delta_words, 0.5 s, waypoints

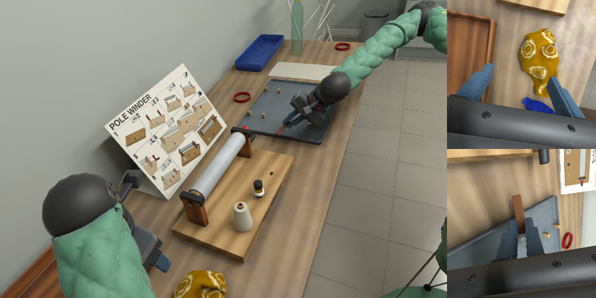R 141 641 890, -63 73 27, -66 -68 31, 13. L -208 475 308, 2 96 28, 87 12 -47, 82. Base. Camera 732, -9 63 77, 99 13 0

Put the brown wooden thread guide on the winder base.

R left 32 up 17 near 84 tipaway 29 ccw 26 tipright 9 close 13 L right 0 B500500500
